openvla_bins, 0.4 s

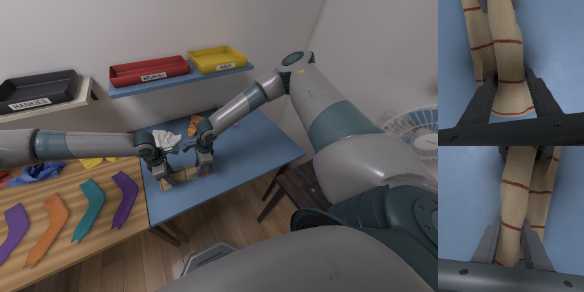R -101 124 718, -22 69 69, -35 -71 61, 31. L -215 153 689, 13 61 78, 34 71 -61, 49. Base. Head -23 49. Camera 646, 0 -65 -76

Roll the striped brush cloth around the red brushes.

128 128 128 128 128 128 55 128 127 129 127 128 128 83 128 128 128 128 128
